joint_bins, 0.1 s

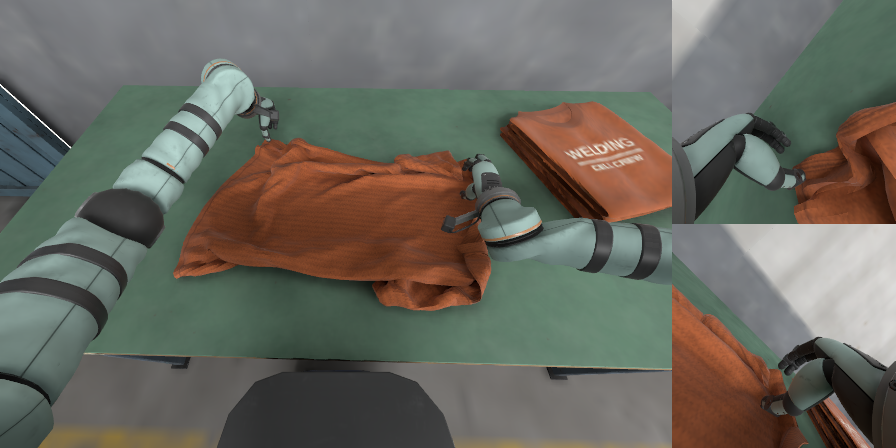R joints 58 77 -70 127 16 -86 129, 558 -279 52, 58 -9 -81, 80 -13 59, 41, tips 13 13 105, 17 66 105, 4 66 105. L joints 73 27 -28 53 57 -75 39, 745 170 33, 3 0 -100, -99 14 -3, 35, tips 13 -16 105, 18 -63 105, 3 -63 105. Torso joints 169. Base. Head 0 45. Camera 188 -1 469, 53 0 -85, 0 -100 0

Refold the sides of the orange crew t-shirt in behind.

127 125 127 124 122 128 129 129 128 128 128 128 128 128 128 128 128 128 128 128 127 128 129 127 106 128 128 128 128 128 128 128 128 128 128 128 128 128 128 128
